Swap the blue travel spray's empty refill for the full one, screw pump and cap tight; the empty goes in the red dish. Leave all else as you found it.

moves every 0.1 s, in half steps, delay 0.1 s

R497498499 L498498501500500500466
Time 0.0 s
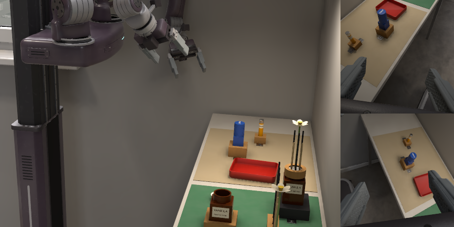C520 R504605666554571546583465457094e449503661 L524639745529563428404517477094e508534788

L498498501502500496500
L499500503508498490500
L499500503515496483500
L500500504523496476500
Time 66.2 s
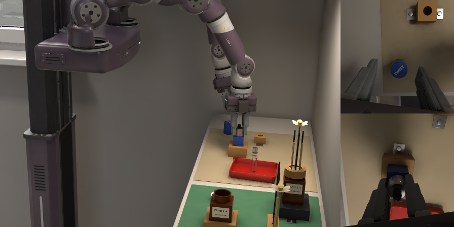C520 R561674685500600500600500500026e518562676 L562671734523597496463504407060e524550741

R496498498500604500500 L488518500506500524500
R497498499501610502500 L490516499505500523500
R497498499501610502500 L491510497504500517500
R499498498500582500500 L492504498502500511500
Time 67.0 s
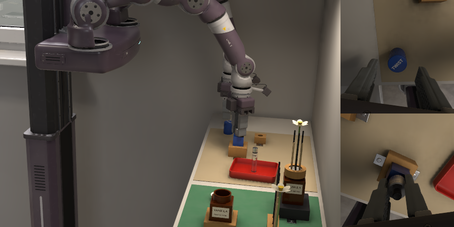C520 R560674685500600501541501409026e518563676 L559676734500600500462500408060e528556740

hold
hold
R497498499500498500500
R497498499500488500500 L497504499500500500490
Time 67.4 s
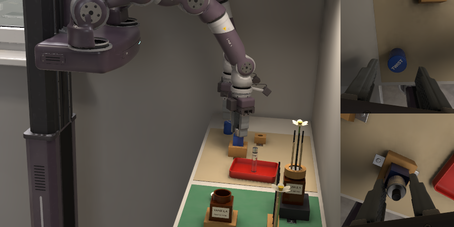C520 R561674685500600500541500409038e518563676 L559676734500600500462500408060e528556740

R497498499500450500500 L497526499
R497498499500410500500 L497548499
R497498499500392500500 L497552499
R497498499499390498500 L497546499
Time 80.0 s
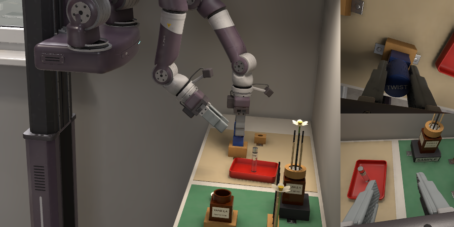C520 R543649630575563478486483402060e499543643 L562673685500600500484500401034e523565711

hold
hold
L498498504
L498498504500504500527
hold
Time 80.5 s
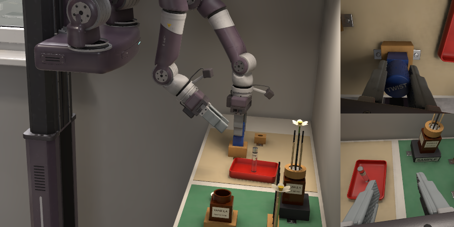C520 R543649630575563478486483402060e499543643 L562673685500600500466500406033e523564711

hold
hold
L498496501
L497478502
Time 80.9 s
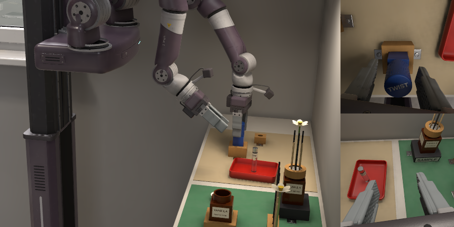C520 R543649630575563478486483402060e499543643 L562673685500600500464500407060e523564711

L497454502
L497432507499500498500
L496422512497498495500
L495436522491496487500
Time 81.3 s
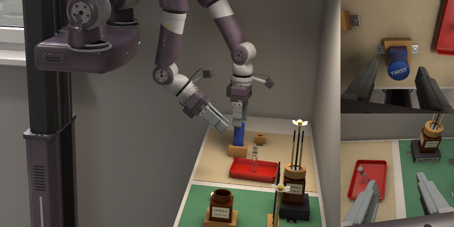C520 R543649630575563478486483402060e499543643 L562665686501600499464500407060e521556712

L492458536486494478500
L491472544484492472500
L492478546483492470500
L492482543485492474500
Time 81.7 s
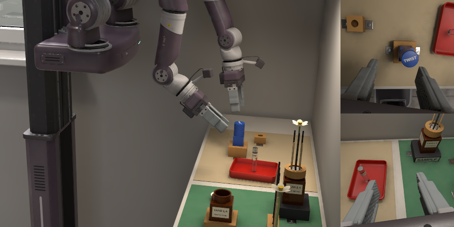C520 R543649630575563478486483402060e499543643 L561655692517598491468496405060e517541719

L492482539486492475500
L491484534488494477500
L492486532489494479500
L491486530489494479500
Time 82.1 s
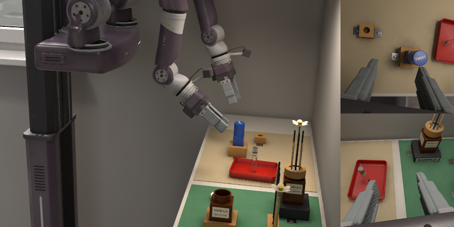C520 R543649630575563478486483402060e499543643 L559651701538591480472491404060e510536726

L492484536489492476500
L493482548489490472500
L492480550487488468500
L489478550487488468500
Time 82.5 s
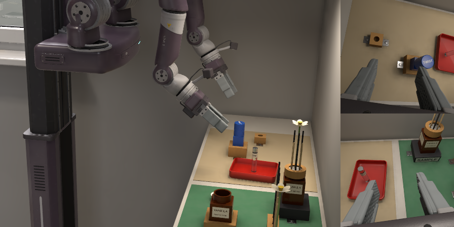C520 R543649630575563478486483402060e499543643 L558647710555580476476487404060e507535732

L489478543489490472500
L493484533492492477500
L494490520495494484500
L498494508
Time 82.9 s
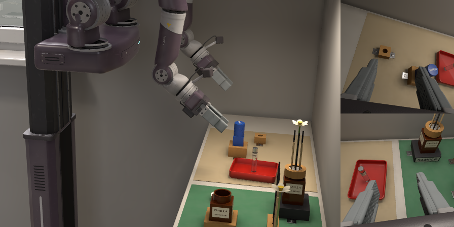C520 R543649631575563478486483402060e499543643 L556643718571565474480484403060e505537737

hold
hold
hold
hold
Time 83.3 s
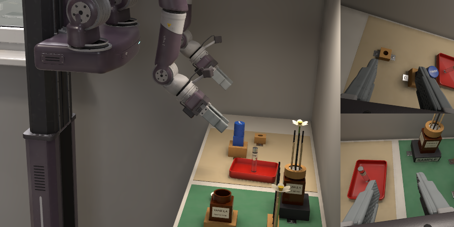C520 R543649630575563478486483402060e499543643 L556643719572564474480484403060e504538737

hold
hold
hold
hold
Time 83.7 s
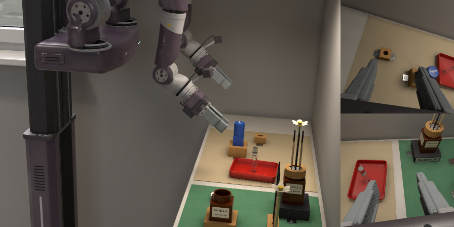C520 R543649630575563478486483402060e499543643 L556643718572564474480484403060e504538737

L497498499
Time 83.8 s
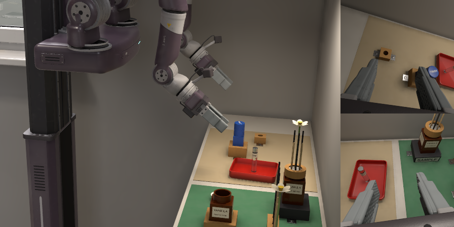C520 R543649630575563478486483402060e499543643 L556643718572564474480484403060e504538737

hold
hold
hold
hold
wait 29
done
